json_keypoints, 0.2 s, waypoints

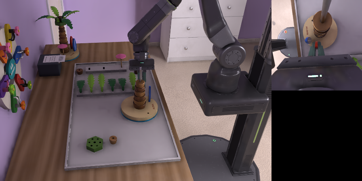R 448 8 105, 0 38 -92, 100 0 0, 7. Base. Camera 625 1091 838, -11 -81 -57, -99 12 2
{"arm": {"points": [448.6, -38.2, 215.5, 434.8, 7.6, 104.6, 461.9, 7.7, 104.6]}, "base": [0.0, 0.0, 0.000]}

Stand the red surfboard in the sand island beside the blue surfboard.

{"arm": {"points": [448.5, -38.7, 210.0, 438.2, 7.1, 99.1, 458.3, 7.2, 99.1]}, "base": [-0.1, 0.1, 0.000]}
